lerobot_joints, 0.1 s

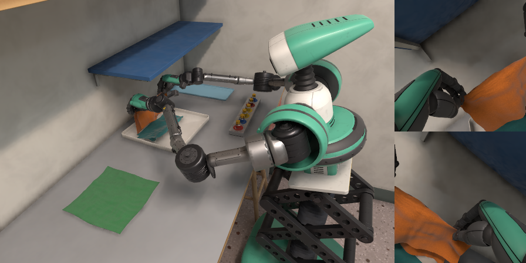R joints 79 32 -57 83 20 -47 51, 775 -125 142, 55 11 -83, 83 6 55, 0, tips 15 39 126, 22 54 127, 4 53 128, -12 47 121, -28 49 109. L joints 83 27 -65 80 16 -48 58, 774 68 143, 56 -12 -82, -82 8 -57, 0, tips 15 -52 119, 22 -59 125, 4 -56 125, -12 -52 122, -28 -54 109. Torso joints 150. Base. Camera -2 900 760, 41 -72 -56, -88 -46 -5
{"right_j1.pos": 78.8, "right_j2.pos": 32.4, "right_j3.pos": -57.4, "right_j4.pos": 82.5, "right_j5.pos": 19.9, "right_j6.pos": -46.8, "right_j7.pos": 51.0, "right_grip.pos": 0, "right_thumb_x.pos": 15.0, "right_thumb_y.pos": 39.3, "right_thumb_z.pos": 126.3, "right_index_x.pos": 21.7, "right_index_y.pos": 54.3, "right_index_z.pos": 126.8, "right_middle_x.pos": 3.8, "right_middle_y.pos": 52.5, "right_middle_z.pos": 127.9, "right_ring_x.pos": -12.1, "right_ring_y.pos": 47.3, "right_ring_z.pos": 121.2, "right_little_x.pos": -27.6, "right_little_y.pos": 49.1, "right_little_z.pos": 109.5, "left_j1.pos": 83.5, "left_j2.pos": 27.3, "left_j3.pos": -64.9, "left_j4.pos": 80.2, "left_j5.pos": 16.2, "left_j6.pos": -47.7, "left_j7.pos": 58.4, "left_grip.pos": 0, "left_thumb_x.pos": 14.9, "left_thumb_y.pos": -52.1, "left_thumb_z.pos": 118.9, "left_index_x.pos": 21.8, "left_index_y.pos": -58.6, "left_index_z.pos": 125.5, "left_middle_x.pos": 4.1, "left_middle_y.pos": -56.4, "left_middle_z.pos": 124.9, "left_ring_x.pos": -12.3, "left_ring_y.pos": -52.0, "left_ring_z.pos": 122.0, "left_little_x.pos": -28.1, "left_little_y.pos": -54.0, "left_little_z.pos": 109.4, "t1.pos": 150.4, "forward.pos": 0.0, "left.pos": 0.0, "turn_left.pos": 0.0}

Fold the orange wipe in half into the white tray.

{"right_j1.pos": 77.3, "right_j2.pos": 32.6, "right_j3.pos": -57.5, "right_j4.pos": 82.9, "right_j5.pos": 19.6, "right_j6.pos": -46.8, "right_j7.pos": 51.4, "right_grip.pos": 0, "right_thumb_x.pos": 16.7, "right_thumb_y.pos": 64.6, "right_thumb_z.pos": 117.4, "right_index_x.pos": 19.9, "right_index_y.pos": 39.6, "right_index_z.pos": 121.1, "right_middle_x.pos": 4.7, "right_middle_y.pos": 41.9, "right_middle_z.pos": 122.3, "right_ring_x.pos": -12.0, "right_ring_y.pos": 47.6, "right_ring_z.pos": 121.1, "right_little_x.pos": -27.5, "right_little_y.pos": 49.1, "right_little_z.pos": 109.5, "left_j1.pos": 81.9, "left_j2.pos": 27.7, "left_j3.pos": -65.0, "left_j4.pos": 80.8, "left_j5.pos": 15.8, "left_j6.pos": -47.6, "left_j7.pos": 58.8, "left_grip.pos": 0, "left_thumb_x.pos": 22.4, "left_thumb_y.pos": -85.6, "left_thumb_z.pos": 92.5, "left_index_x.pos": 19.4, "left_index_y.pos": -30.0, "left_index_z.pos": 110.1, "left_middle_x.pos": 4.7, "left_middle_y.pos": -41.8, "left_middle_z.pos": 117.8, "left_ring_x.pos": -12.3, "left_ring_y.pos": -52.0, "left_ring_z.pos": 122.0, "left_little_x.pos": -27.9, "left_little_y.pos": -54.8, "left_little_z.pos": 109.4, "t1.pos": 150.4, "forward.pos": -0.1, "left.pos": 0.1, "turn_left.pos": 0.0}
